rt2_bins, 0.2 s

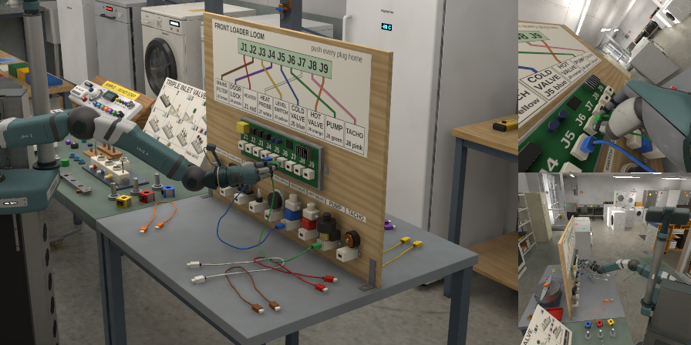R 156 875 254, -48 87 11, 88 48 0, 4, tips 15 32 124, 16 57 125, 7 44 63. Base. Camera 2333 714 995, -94 5 -33, 6 100 -1

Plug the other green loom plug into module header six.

0 127 130 128 128 128 129 255 128 128 128 128 128 128 128 128 128 128 128 128
